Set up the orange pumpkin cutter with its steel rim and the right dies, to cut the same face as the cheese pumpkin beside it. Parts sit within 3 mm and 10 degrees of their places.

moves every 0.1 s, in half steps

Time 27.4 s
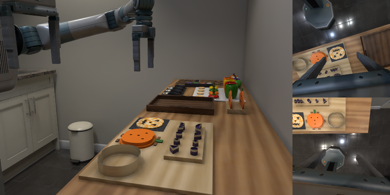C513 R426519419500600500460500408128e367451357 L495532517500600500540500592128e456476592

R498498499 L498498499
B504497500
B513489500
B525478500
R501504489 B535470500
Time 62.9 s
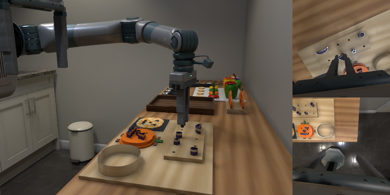C513 R440519389500600500460500408128e381451328 L527572457501600500444501417023e483491529

L436498515501616502500
L436500515501616502500
L438498514501616502500
L438498514501616502500e495500528
L438498514501616502500e494498531
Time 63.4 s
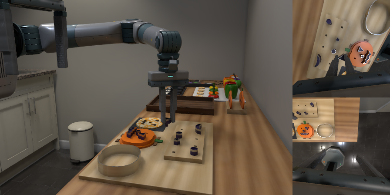C513 R440519389500600500460500408128e381451328 L515572460501600500401501485023e481492537

L438498514500616500500e494500531
L436498515501614502500e494502526
L438498514501614502500e494506526
L440500516501616502500e494502524
L443500513501616502500
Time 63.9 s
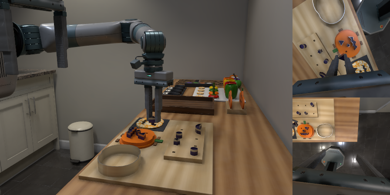C513 R440519389500600500460500408128e381451328 L502572463501600500421500562023e480492544

L455506510500610500500
L469510506500602500500
L481520505500578500500
L490526503502552501500
L496526501502528501500
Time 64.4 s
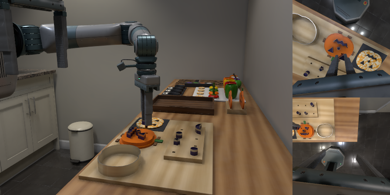C513 R440519389500600500460500408128e381451328 L497575465500600500469500595023e479494547

L498524501
L498518501
hold
L498504501498500499500
hold
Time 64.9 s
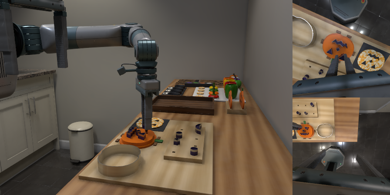C513 R440519389500600500460500408128e381451328 L497579465500600500472500596023e480496546

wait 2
L498498499
L498500499
L498502499502502499500
L498506499
L498508501
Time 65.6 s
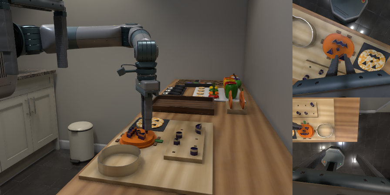C513 R440519389500600500460500408128e381451328 L497579464500600500473500596023e480496546

L498510501500500500500
L498510501
L498510501
L498510501
L498510501
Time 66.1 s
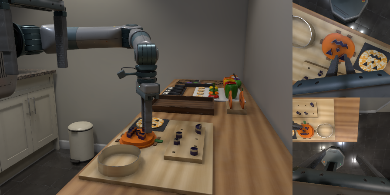C513 R440519389500600500460500408128e381451328 L497581464500600500473500596023e480498546

L498508501
hold
hold
L498500501500500500510
L498498501500500500508
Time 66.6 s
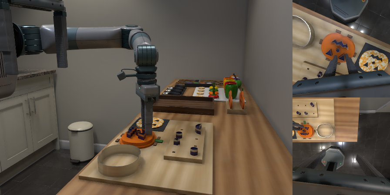C513 R440519389500600500460500408128e381451328 L497583464500600500473500596033e480498546

L498490501
L498480499
L498462499
L494448493500496500500e500472494
L488452476500484500500e504468476
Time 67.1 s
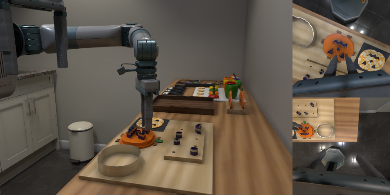C513 R440519389500600500460500408128e381451328 L497577464500600500471500596031e480496546

L477464450500470500500e510474452
L463480415500450500500e518488417
L451488383500434500540e521496389
L443494360500424500540e519498367
L438498351500420500540e513500352
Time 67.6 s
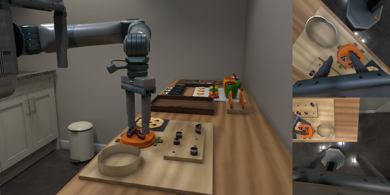C513 R440519389500600500460500408128e381451328 L489574444500600501437499577084e483492530

L436498349499418498540e505500352
L437498355499416498540e497502354
L448500379498418499517e492502376
L460502409498422499500
L476504446498438499500
